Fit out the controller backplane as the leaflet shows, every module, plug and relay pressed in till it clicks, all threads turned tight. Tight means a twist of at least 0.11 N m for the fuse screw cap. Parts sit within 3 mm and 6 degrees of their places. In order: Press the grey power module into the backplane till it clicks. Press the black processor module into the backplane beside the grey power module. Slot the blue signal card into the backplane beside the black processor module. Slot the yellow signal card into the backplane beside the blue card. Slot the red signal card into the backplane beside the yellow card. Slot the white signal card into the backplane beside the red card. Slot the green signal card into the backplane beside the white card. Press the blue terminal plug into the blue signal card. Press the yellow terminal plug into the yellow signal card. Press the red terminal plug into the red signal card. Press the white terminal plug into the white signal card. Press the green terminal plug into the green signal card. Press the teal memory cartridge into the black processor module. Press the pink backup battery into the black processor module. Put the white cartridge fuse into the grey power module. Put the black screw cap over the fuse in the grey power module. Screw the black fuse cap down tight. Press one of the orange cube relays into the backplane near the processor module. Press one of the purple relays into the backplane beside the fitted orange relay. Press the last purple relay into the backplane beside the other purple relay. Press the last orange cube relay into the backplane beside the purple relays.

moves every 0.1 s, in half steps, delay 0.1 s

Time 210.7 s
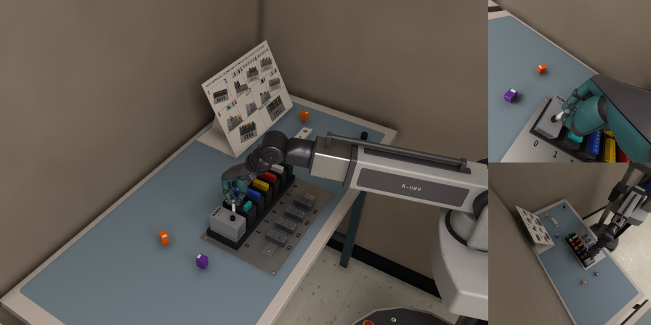C540 R501745492501598482416511554000t515541621i524559622m506549621r492529564l483531557e550694483

Rt501504499r499501501l501500503
hold
R498500502
hold
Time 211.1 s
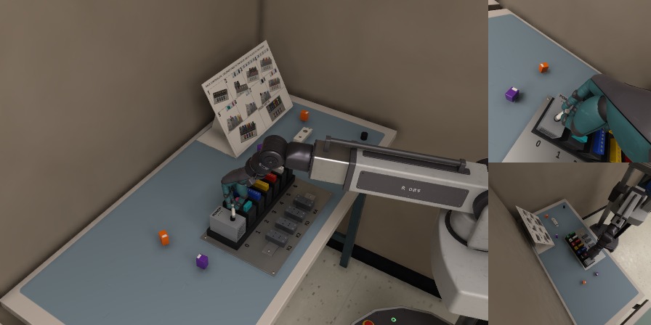C540 R501748491501598481416511554000t515540622i524559622m506549622r492529566l483531559e550696483

hold
hold
R500500502
R502500504
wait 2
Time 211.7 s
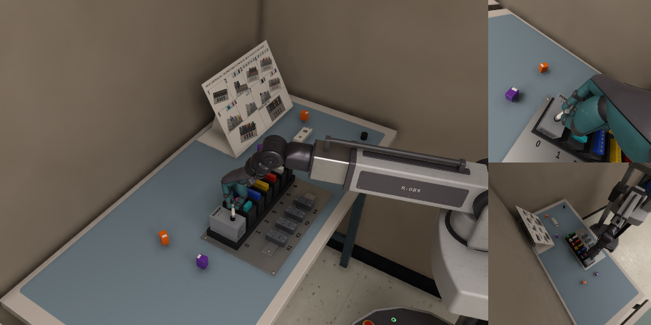C540 R501748491501598481416511554000t515540622i524559622m506549622r492530566l483531559e550696483

hold
R496506504
R494510506
R496510506
R498508506
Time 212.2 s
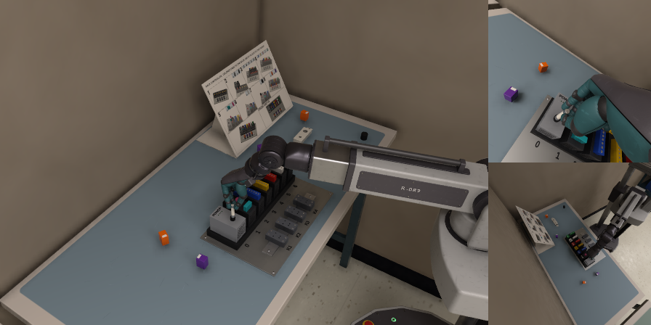C540 R500749492501598481416511554000t515540622i524559622m506549622r492530566l483531559e550697483

R498506506
R498506506502500500500
R500506504506500500500
R500504498510500503500
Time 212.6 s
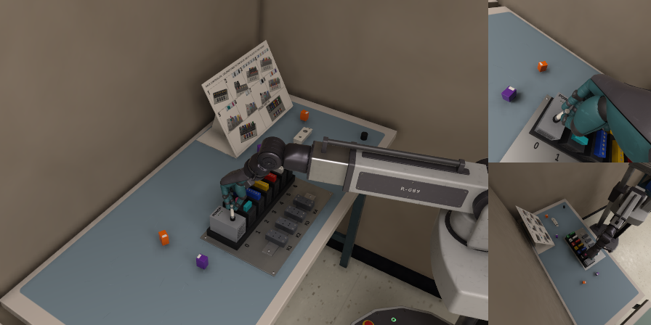C540 R500750493501598482416511554000t515540622i524559622m506549622r492530566l483531559e549698484

R503504492516500505500
R503504488519500508500
R503504492514500505500
hold
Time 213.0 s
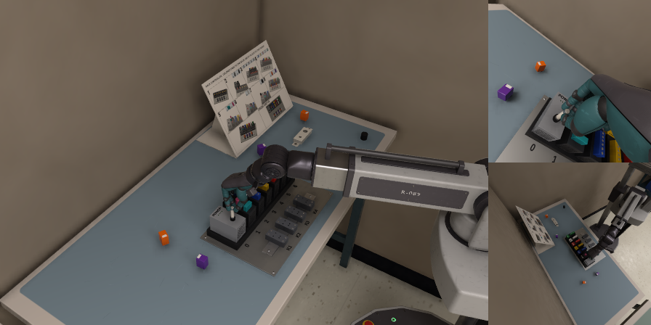C540 R500751492497600493416502554000t515540622i524559622m506550622r492530566l483531559e552700478

hold
hold
R500506504498500502500
R500514504
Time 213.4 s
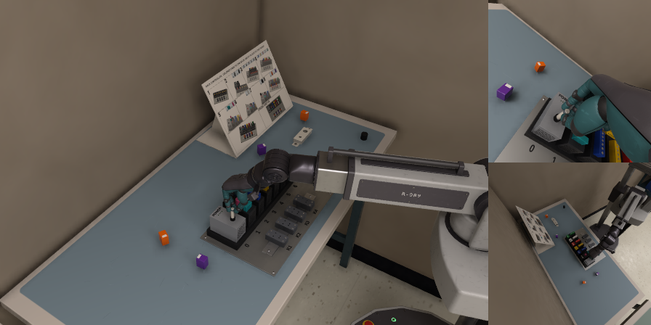C540 R501752491497600495416500554000t515540622i524559622m506550622r492530566l483531559e552701477

R500518502498500502500
R500520502
R500520502
R498516502t501504499i500496499m500499500r500500499
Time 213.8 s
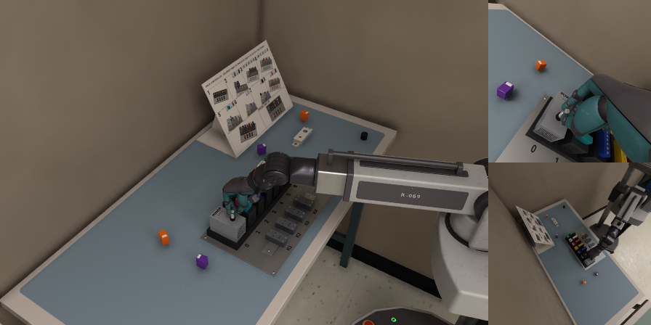C540 R501755491495600494416499554000t515540622i524559622m506550622r492530566l483531559e553704478

R498510502t500501500i500499500m500499500r500500499l500500501
R500508502t500499500i500501500m500501500r500500499l500500499
Rr499500500l500500499
Ri500501500m500502500r499500500l501500500
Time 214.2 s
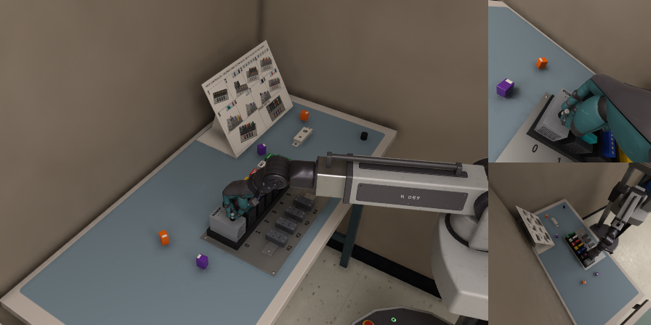C540 R501758491495600494416499554000t515539622i524560622m506549622r492529567l482530559e553706478

Rt500499499i500501500m500503500r500500501
Rt500497500i500503501m500505501r501500500
R498502502t500493500i500507500m500513501r500500503l500500503
Rt500491500i500508500m500520502r500500505l500501506
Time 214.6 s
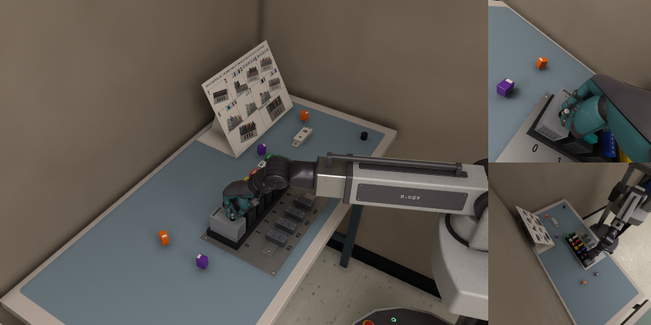C540 R501758491495600494416499554003t515538621i524561623m506550621r492529567l483530559e553706478

Rt500493500i500505500m500521502r500500506l500500505
Ri500501499m500510501r500500505l500502508
Ri500499499m500499500r499501503
R500494502t500497500i500501500m500497500r499501503l500501505
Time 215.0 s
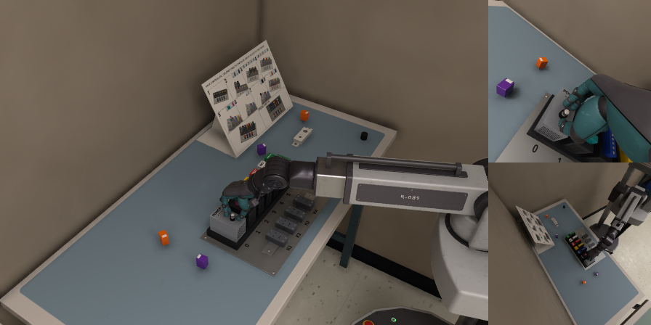C540 R501758491495600494416499554025t515530622i524568623m506571623r492529573l482531565e553707478

R502482502t500494500i500505500m500502500r500501502
R507468509t500491500i500508500m500507500r500501502l500501502
R520454522500498500500t500492500i500507500m500507500l500501502
R537450539500496498500
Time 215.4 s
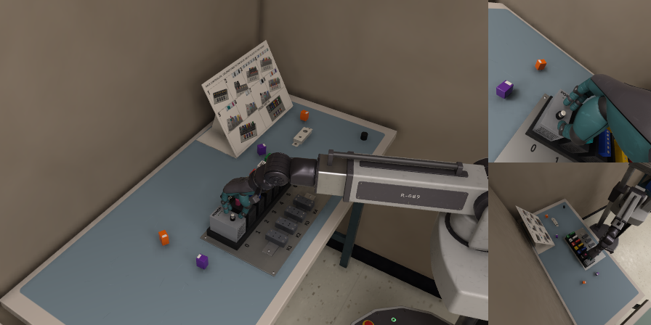C540 R501754492495600494416499554032t515524622i524572623m506572623r492531577l482532569e554703478

R555458561502494498500
R566476576502492500500
R567492586502490500500
R561502591502492498500
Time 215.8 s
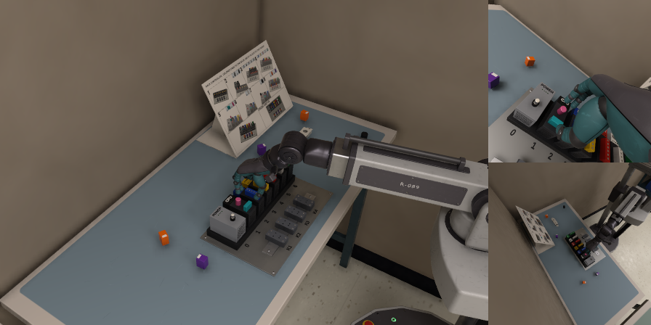C540 R513745504496600494414499550041t515519622i524576623m506576623r491531578l482532570e565696488

R554510597502492498500
R552514598502492498500
R556514597502492498500
R561512591502492498500
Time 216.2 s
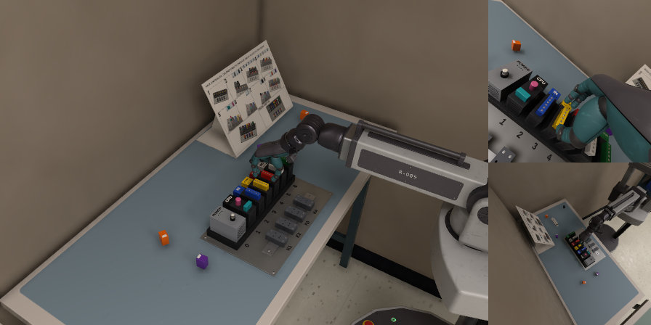C540 R526747525496600495410499544041t515519622i524576623m506576623r491531578l482532570e576698506

R565512587502492498500
R570512584502492498500
R576512580502492498500
R580512577502494498500
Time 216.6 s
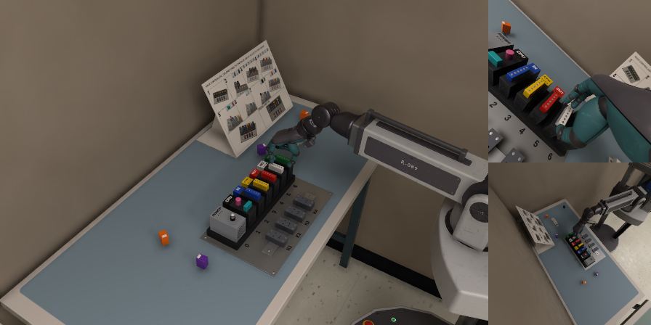C540 R540749544497600495408499538041t515519622i524576623m506576623r491531578l482532570e587700522

R581514571502494496500
R585514565502492496500
R590512559502492498500
R592512557502492498500
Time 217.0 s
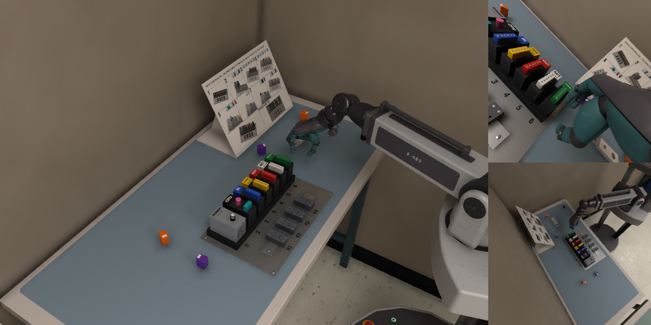C540 R559752560498600496405499533041t515519622i524576623m506576623r491531578l482532570e602702536

R592514556502492496500
R590514559502492496500
R583514567502492498500
R578514574500492496500
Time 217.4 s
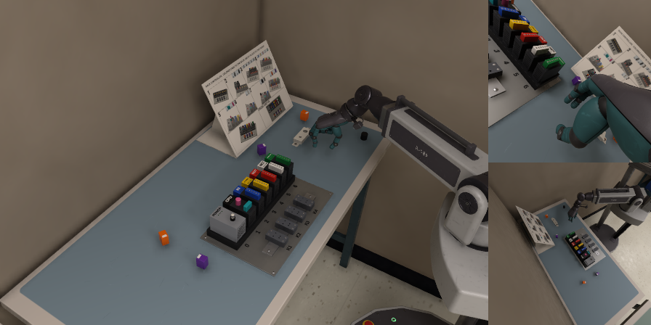C540 R579755572498600498404499526041t515519622i524576623m506576623r491531578l482532570e618704547

R576514578500492496500
R576512580502492496500
R574512580502490496500
R574512578502490498500
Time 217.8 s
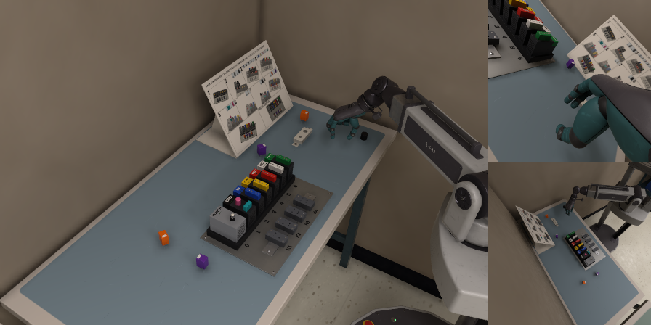C540 R597758590499600498402499520041t515519622i524576623m506576623r491531578l482532570e631706564

R574512578502492498500
R572512576502492496500
R570514574500492496500
R565516565500494498500
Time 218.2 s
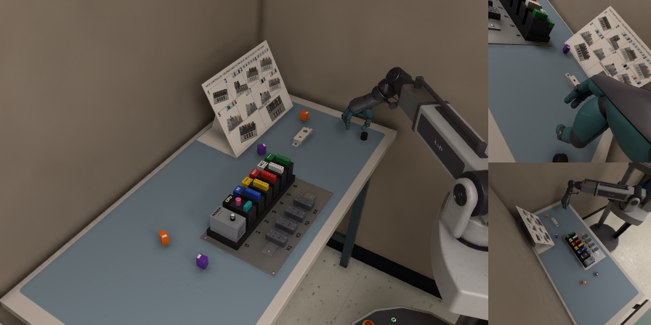C540 R614761607500600500401500513041t515519622i524576623m506576623r491531578l482532570e644708582

R552520552502496498500
R535524537502496498500
R517524519
R506520506
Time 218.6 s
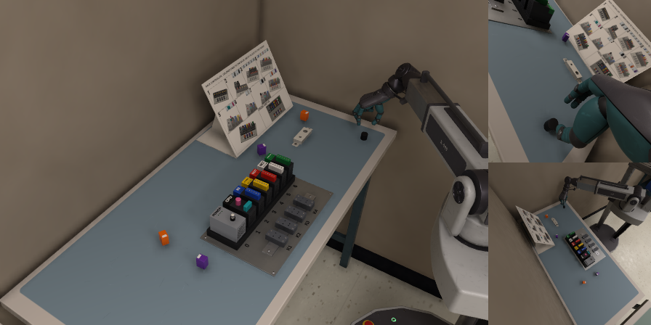C540 R626765619500600500400500509041t515519622i524576623m506576623r491531578l482532570e654712595

hold
R498502500
hold
hold
hold
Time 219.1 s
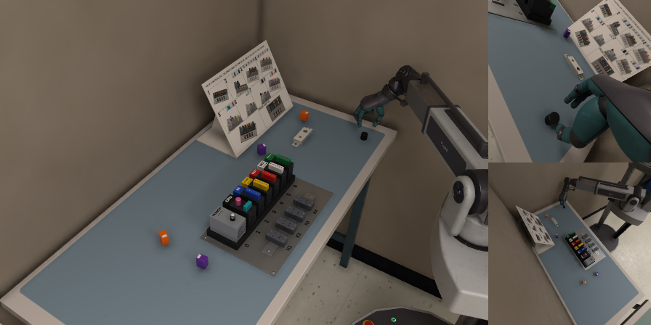C540 R627768620501600500400501508041t515519622i524576623m506576623r491531578l482532570e655714596

hold
R496498498
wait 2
R498498498
hold
R498500498
R498512498
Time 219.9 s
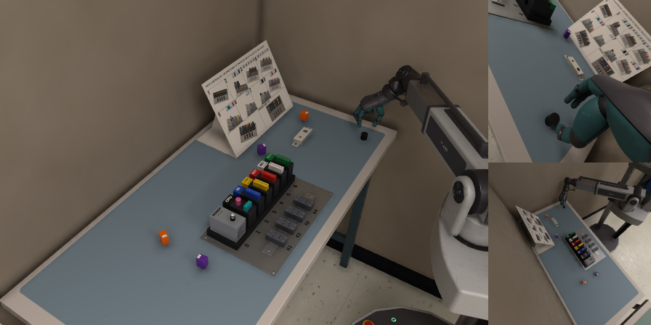C540 R627768620501600500400501508041t515519622i524576623m506576623r491531578l482532570e654714596

R500528496498498500500t500501500i500499500
R500542496t500505500i500496500m500496500
R498550498t500508500i500492500m500493500
R498542500t500510500i500490500m500490500
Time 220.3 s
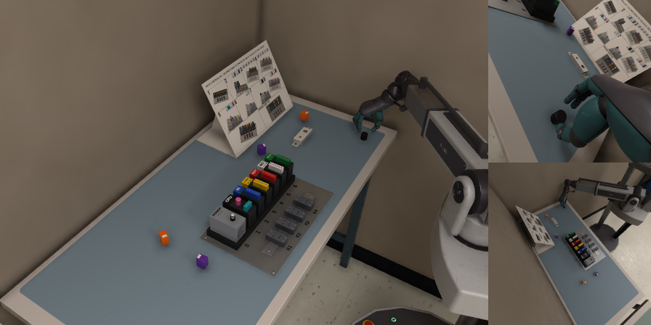C540 R627775619501600499400501508037t515522622i524574623m506574623r491531578l482532570e655719596

R498526500i500491500
R498512498t500504499i499498499m500498499r500500499l501500500
R498502500t501510497i499495499m500496498r500499496l501499497
R498500500t502516494i499493498m500493497
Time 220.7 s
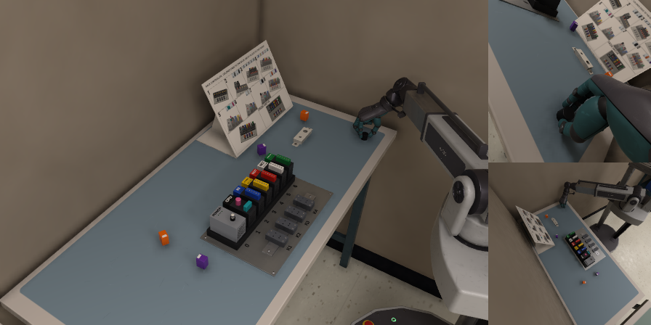C540 R627780619501600499400501508021t515530621i524565623m506566622r491531578l482532570e655725596

Ri499492498m500492498r500499496l502499496
Rt501513496i499492498m500492498r500499496l502500496
Ri499492498r500499496l502500496
Rr500499496l501499496
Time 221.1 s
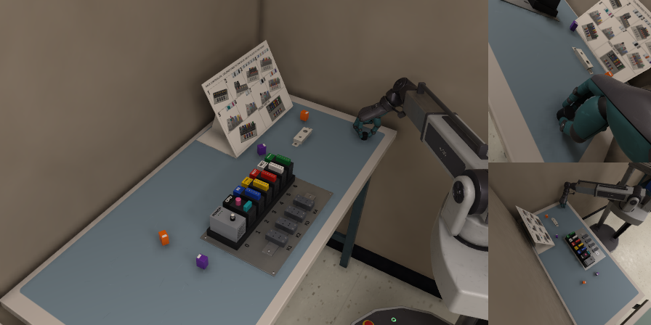C540 R627780619501600499400501508017t515532621i524564622m506565622r492530574l483531565e655725596

Rr500499496l500499496
hold
Rr500499496l500500497
R498496500t501514495i499492498m500492497r500499496l501500497
R498492500
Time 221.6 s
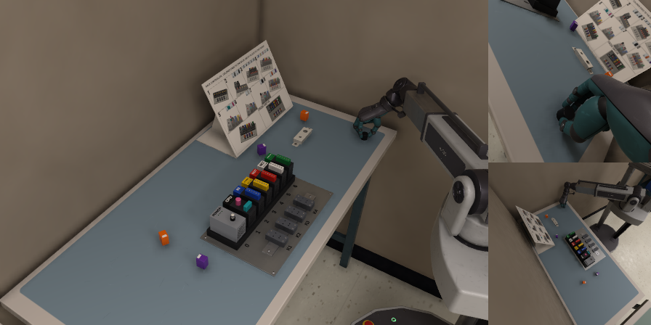C540 R627780619501600499400501508017t515532621i524564622m506565622r492529569l483530560e655725596

R498484498r500500496l500501498
R498476498
R498470500
R498464500
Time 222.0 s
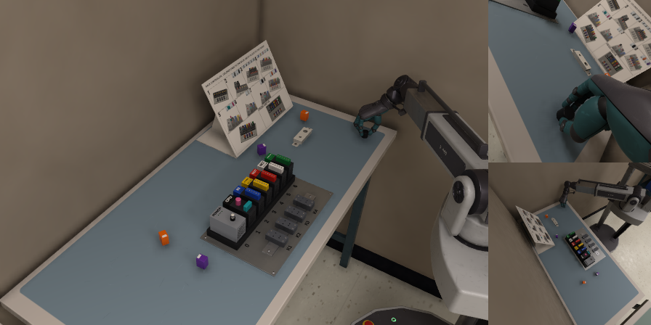C540 R627777619501600499400501508017t515532621i524564622m506565622r492528565l483531556e655722596

R498464500r500501498
R498470498
R496482498
hold
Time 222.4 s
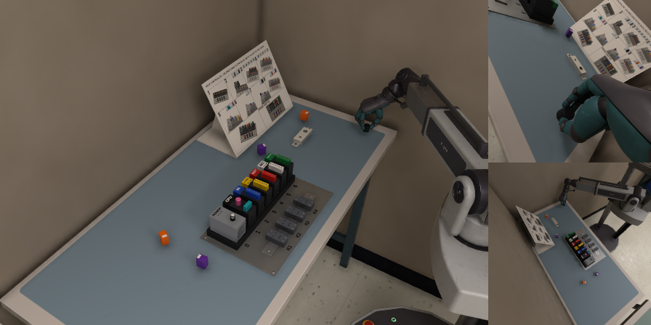C540 R627770619501600499400501508017t515532621i524564622m506565622r492529564l483531556e655716596

hold
hold
R489498489500498500500
R476494476
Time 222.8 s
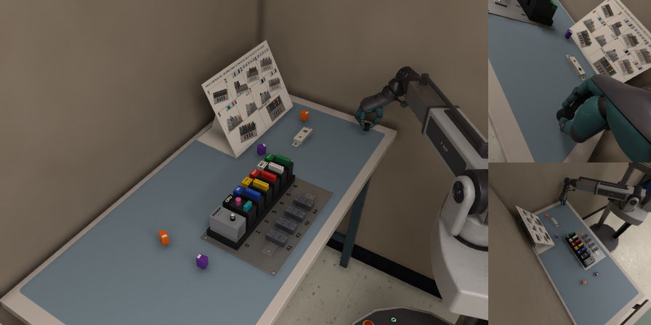C540 R627769619501600499400501507017t515532621i524564622m506565622r492529564l483531556e654715596

R459490461500496502500
R444488443502492504500
R430486428502490504500
R420484417500490504500
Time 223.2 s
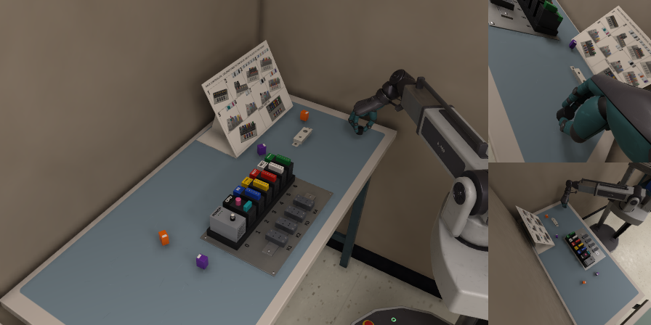C540 R617767609499600500400499503017t515532621i524564622m506565622r492529564l483531556e648714588

R415482413500490504500
R415482415502490504500
R415482413502490504500
R415482413500488504500
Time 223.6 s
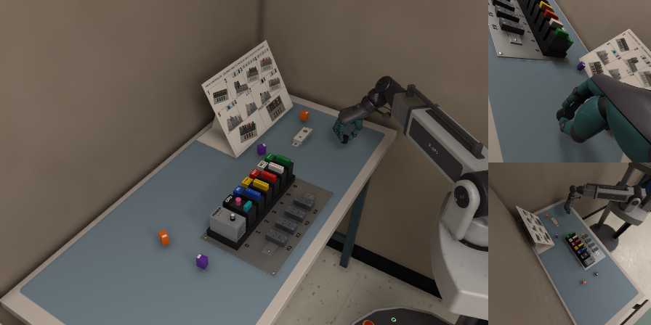C540 R599763590497600501400497495017t515532621i524564622m506565622r492529564l483531556e635711572

R413482413500488504500
R414482417500490504500
R415482415500490506500
R415482413502490506500
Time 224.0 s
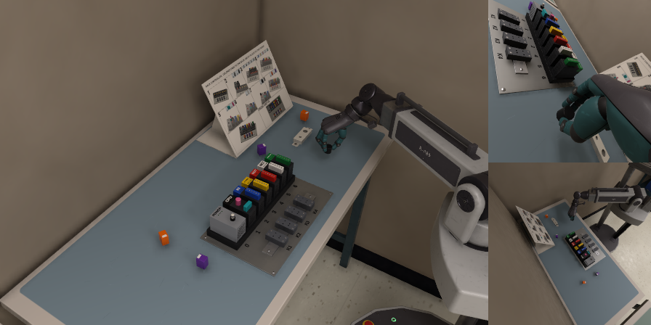C540 R580759571494600502401495487017t515532621i524564622m506565622r492529564l483531556e621708556

R417484415502490504500
R415484415502488504500
R410482417500488506500
R410482421500490506500
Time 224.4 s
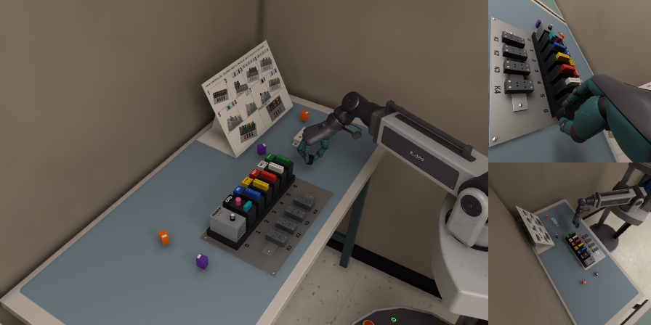C540 R562755551492600503403492479017t515532621i524564622m506565622r492529564l483531556e607705540

R410482421502490504500
R410482417502490504500
R413482415502490506500
R419482413502488506500
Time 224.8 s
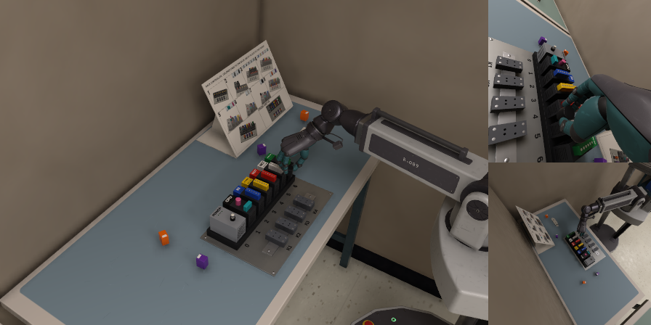C540 R543751533489599504405491471017t515532621i524564622m506565622r492529564l483531556e593703527

R419482411502488506500
R417482411502490504500
R417484413500490504500
R416484417500490506500
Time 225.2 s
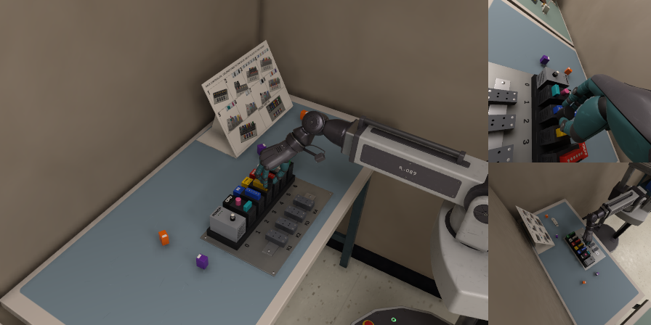C540 R525747513486599505408489463017t515532621i524564622m506565622r492529564l483531556e579700513

R424486426502490504500
R429492432502492504500
R439502441500492504500
R450514454500494504500
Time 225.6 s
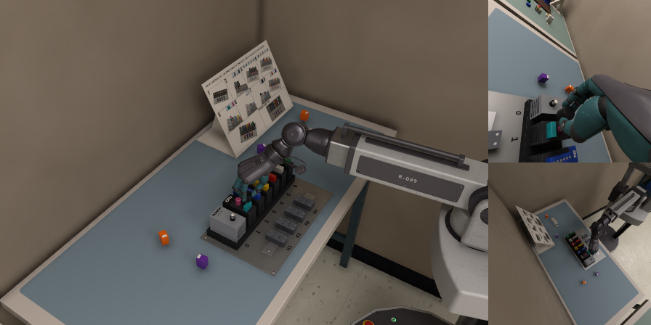C540 R509745497484598505411487457017t515532621i524564622m506565622r492529564l483531556e565698501

R464524469500496502500
R476530480500498502500
R487528493500498502500t502514495m500491496
R496520500
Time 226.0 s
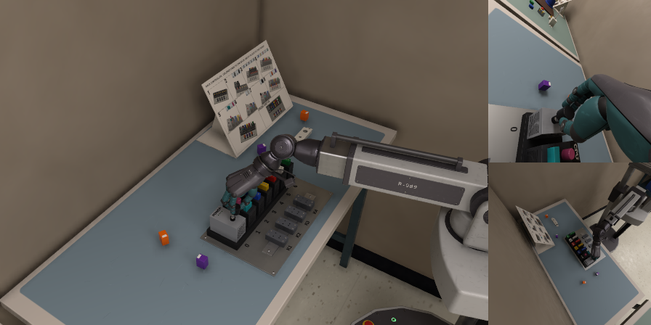C540 R502750490482598505412486454017t515532621i524564622m506565622r492529564l483531556e558702495

R500512502
hold
R498500502
Rt501512497i498494499m499493498
hold
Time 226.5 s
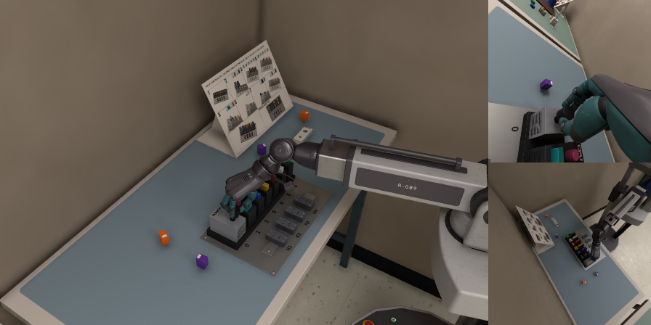C540 R502752490482598505412486454017t516532621i524564622m507564622r492529564l483531556e557705495

Rt501512496
R500500502
hold
hold
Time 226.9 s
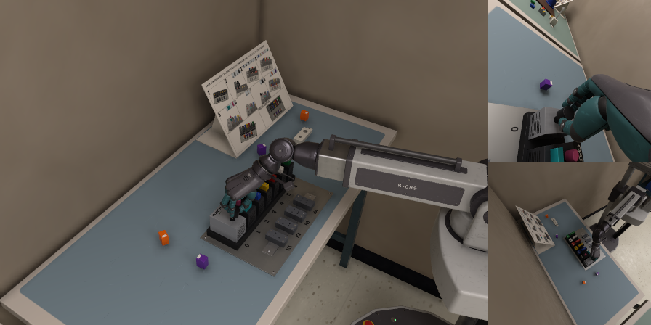C540 R502752490482598505412486454017t516532621i523564623m506565622r492529564l483531556e557705495

R498500506
R495502508500500498500
R496508506
R498514504
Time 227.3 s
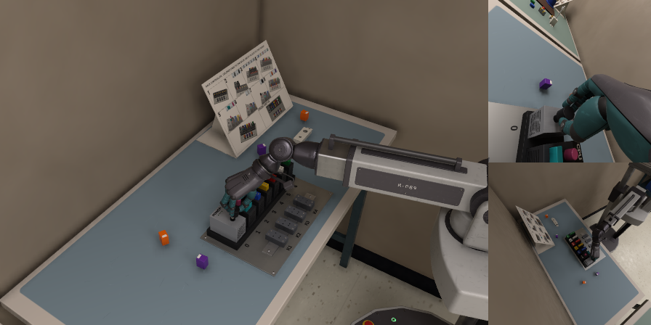C540 R502752491482598505412486454017t516532621i523564623m506565622r492529564l483531556e557705496

R500514502
R500512502
R498508502t500512496
R496506502498500498500
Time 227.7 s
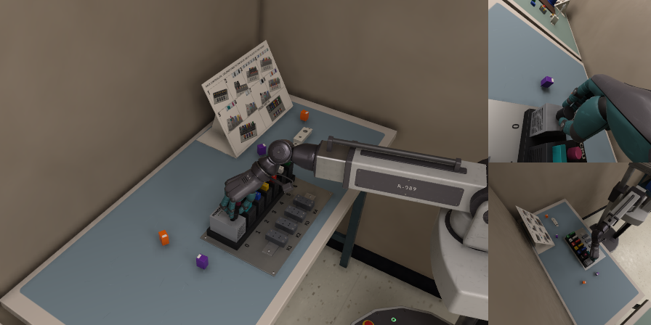C540 R502755491483598505412487454017t516532621i523564623m506565622r492529564l483531556e556707496

R494504502498500496500
R492502503499500492500
R490504503497502482500
R490506503496500476500
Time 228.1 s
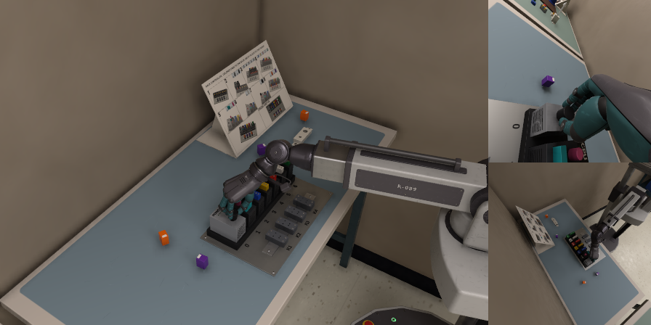C540 R501756491486599504412489454017t515532621i523564623m506565622r492529564l483531556e554707496

R494504504495500482500
R498504504497500490500t500513495i499492498m500492497
Rt500514495m500492497
hold
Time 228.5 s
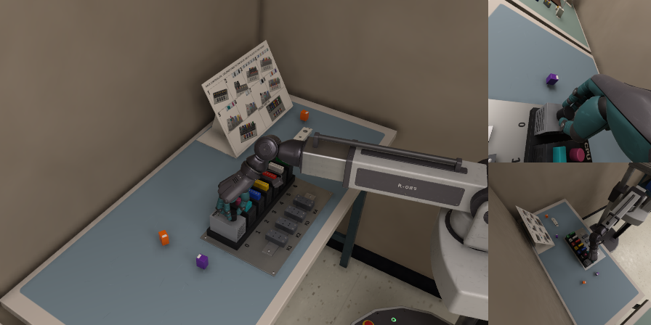C540 R500757491499600501411500454017t515532621i524564623m506564622r492529564l483531556e547705498

hold
R500504502498526498500t500519493i499490498m500490496
R500504502498554498500i498490497m500489495
R500506502498578498500t502521492i498489497m500488495
